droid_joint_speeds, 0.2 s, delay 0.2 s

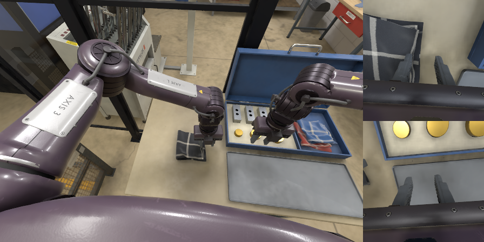R joints 117 54 -129 117 -68 6 -32, 422 -257 131, 0 0 -100, 0 -100 0, 38. L joints 91 -1 -119 83 -56 5 -1, 437 -70 28, 0 -9 -100, 8 -99 9, 39. Torso joints 768. Base. Head 7 56. Camera 127 6 647, 56 7 -83, 12 -99 0

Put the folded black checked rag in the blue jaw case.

[0.00, -0.01, 0.00, 0.00, 0.00, 0.00, 0.01, 0.65, 0.12, 0.08, 0.11, 0.14, -0.08, 0.04, 0.05, 0.64, 0.000, 0.000, 0.000, 0.00, 0.00, 0.00]
